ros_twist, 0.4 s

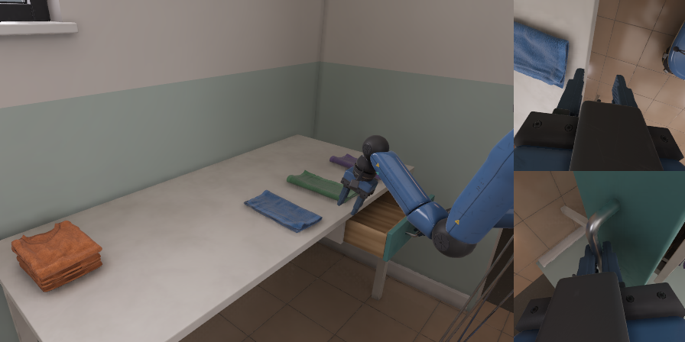R 366 -280 707, 60 -39 -70, 76 -2 65, 12. L 513 67 902, 27 0 -96, -96 2 -27, 43. Base. Camera 52 1075 1484, 59 -70 -40, -76 -65 2

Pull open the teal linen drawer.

right_twist: {linear: {x: -0.025, y: 0.000, z: 0.000}, angular: {x: 0.00, y: 0.00, z: 0.00}}
right_gripper: {position: 0.000}
left_twist: {linear: {x: 0.000, y: 0.000, z: 0.000}, angular: {x: 0.00, y: 0.00, z: 0.00}}
left_gripper: {position: 0.043}
cmd_vel: {linear: {x: 0.000, y: 0.000}, angular: {z: 0.002}}
